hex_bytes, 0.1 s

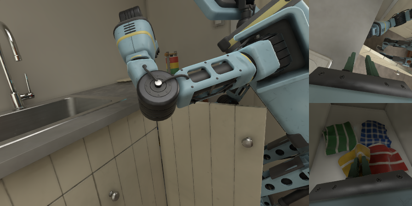R -7 468 967, -54 66 53, 48 -28 83, 10. L -22 53 679, 17 88 44, 93 0 -37, 30. Base. Camera 1064, -3 26 96, 99 12 0

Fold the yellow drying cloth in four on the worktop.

8318127DC8587D084DF37800800800800800800B9D800800800
